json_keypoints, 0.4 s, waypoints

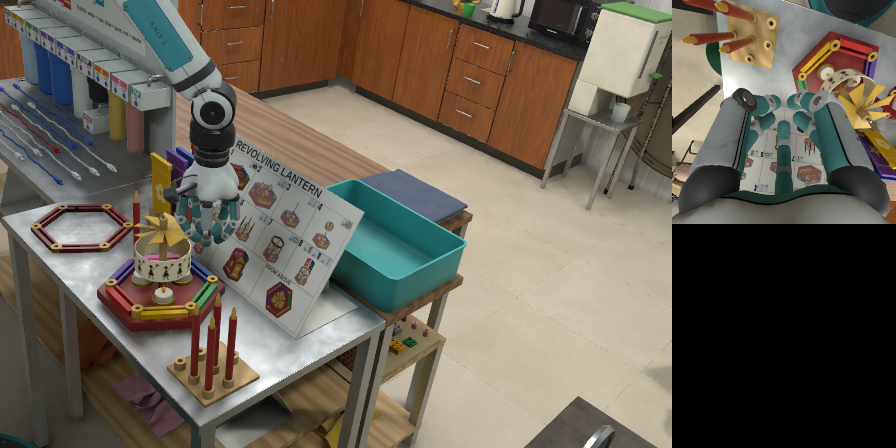R 435 -362 1051, 0 0 -100, 70 71 0, 24, tips 0 -20 146, 19 -6 147, 12 16 147, -12 16 147, -19 -6 146. Base. Camera -258 -1159 1715, 70 51 -50, 65 -75 14
{"arm": {"points": [434.9, -362.2, 1171.3, 419.4, -377.6, 1051.2, 450.4, -346.2, 1051.3], "thumb": [0.0, -20.0, 146.4], "index": [19.0, -6.1, 146.9], "middle": [11.7, 16.2, 146.6], "ring": [-11.9, 16.2, 146.7], "little": [-18.7, -5.9, 146.4]}, "base": [0.0, 0.0, 0.000]}

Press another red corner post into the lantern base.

{"arm": {"points": [388.3, -453.6, 1138.0, 371.8, -468.5, 1018.1, 404.2, -439.1, 1018.0], "thumb": [0.0, -19.6, 145.9], "index": [18.8, -6.0, 146.9], "middle": [11.6, 16.6, 146.1], "ring": [-12.2, 16.6, 146.4], "little": [-19.0, -6.4, 145.9]}}
